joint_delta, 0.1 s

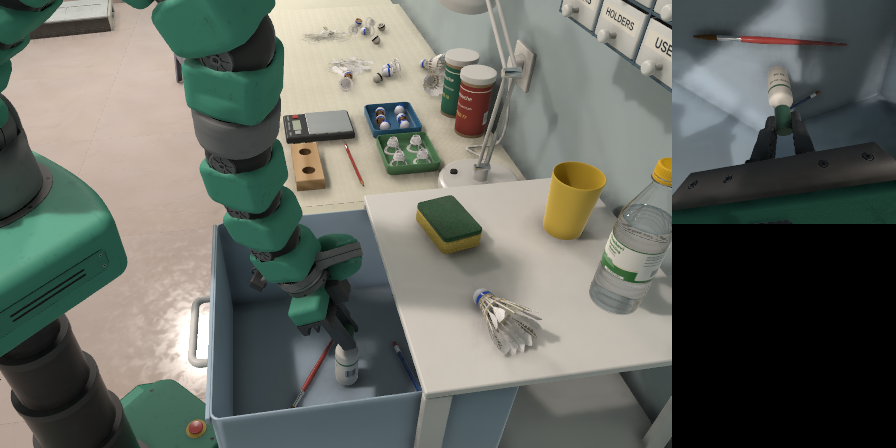R joints 60 17 7 34 4 -12 -16, 276 -439 780, 23 -41 -88, 87 49 0, 21. Torso joints 380. Camera -159 -747 1434, 62 47 -64, 60 -80 -1

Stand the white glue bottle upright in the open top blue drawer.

R498506502498494496500479
